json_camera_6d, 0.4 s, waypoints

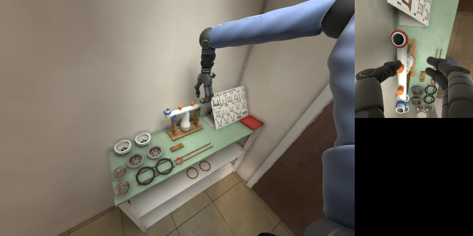R 171 -140 824, 0 77 64, 47 57 -67, 61, tips 0 -43 177, 15 41 178, -15 41 178. Base. Head -8 38. Camera 717, 0 -78 -62
{"arm": {"position": [0.171, -0.140, 0.824], "rotation": [0.882, -0.303, 0.362, 0.472, 0.568, -0.675], "gripper": 0.061, "thumb": [0.000, -0.043, 0.177], "index": [0.015, 0.041, 0.178], "middle": [-0.015, 0.041, 0.178]}, "base": [0.000, 0.000, 0.000], "head": [-0.134, 0.663]}

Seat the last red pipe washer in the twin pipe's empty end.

{"arm": {"position": [0.111, -0.001, 0.781], "rotation": [0.881, -0.297, 0.367, 0.472, 0.555, -0.684], "gripper": 0.062, "thumb": [0.000, -0.043, 0.177], "index": [0.015, 0.042, 0.178], "middle": [-0.015, 0.041, 0.178]}, "base": [0.000, 0.000, 0.000], "head": [-0.132, 0.663]}
